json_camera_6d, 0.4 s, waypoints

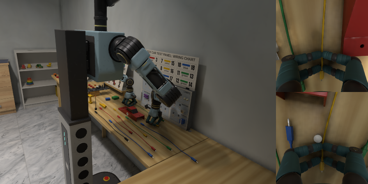R 105 229 1237, -7 94 34, 71 -19 68, 0, tips 19 -5 110, 19 8 110, -19 11 108, -19 -11 108. L -71 126 1523, -3 96 28, -85 13 -51, 0, tips 19 7 109, 19 -7 109, -19 -9 109, -19 9 109. Base. Camera 593, 5 -95 -31
{"right": {"position": [0.105, 0.229, 1.237], "rotation": [-0.700, -0.287, 0.654, 0.710, -0.187, 0.679], "gripper": 0.000, "thumb": [0.019, -0.005, 0.110], "index": [0.019, 0.008, 0.110], "middle": [-0.019, 0.011, 0.108], "ring": [-0.019, -0.011, 0.108]}, "left": {"position": [-0.071, 0.126, 1.523], "rotation": [0.528, 0.256, -0.810, -0.849, 0.127, -0.513], "gripper": 0.000, "thumb": [0.019, 0.007, 0.109], "index": [0.019, -0.007, 0.109], "middle": [-0.019, -0.009, 0.109], "ring": [-0.019, 0.009, 0.109]}, "base": [0.000, 0.000, 0.000]}

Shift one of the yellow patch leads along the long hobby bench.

{"right": {"position": [0.106, 0.164, 1.220], "rotation": [-0.700, -0.288, 0.653, 0.710, -0.187, 0.679], "gripper": 0.000, "thumb": [0.019, -0.003, 0.108], "index": [0.019, 0.003, 0.107], "middle": [-0.019, 0.009, 0.107], "ring": [-0.019, -0.009, 0.107]}, "left": {"position": [-0.074, 0.065, 1.491], "rotation": [0.528, 0.252, -0.811, -0.849, 0.126, -0.514], "gripper": 0.000, "thumb": [0.019, 0.005, 0.108], "index": [0.019, -0.005, 0.108], "middle": [-0.019, -0.006, 0.107], "ring": [-0.019, 0.007, 0.108]}, "base": [0.000, 0.000, 0.000]}
